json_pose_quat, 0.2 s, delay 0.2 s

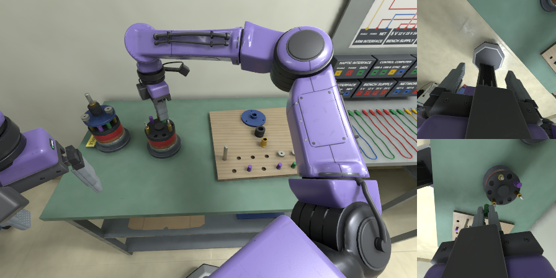R 563 -173 209, -1 0 -100, 100 -6 -1, 13. L 349 85 306, 0 0 -100, 0 -100 0, 94. Base. Head -34 49. Camera 115 -44 591, 55 -37 -75, -57 -83 0
{"right": {"position": [0.563, -0.173, 0.209], "rotation": [0.003, -0.728, -0.685, 0.006], "gripper": 0.013}, "left": {"position": [0.349, 0.085, 0.306], "rotation": [0.000, -1.000, 0.000, -0.001], "gripper": 0.094}, "base": [0.000, 0.000, 0.000], "head": [-0.601, 0.848]}

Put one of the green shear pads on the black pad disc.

{"right": {"position": [0.576, -0.163, 0.164], "rotation": [0.000, -0.730, -0.684, 0.001], "gripper": 0.007}, "left": {"rotation": [0.000, -1.000, 0.000, 0.000]}}
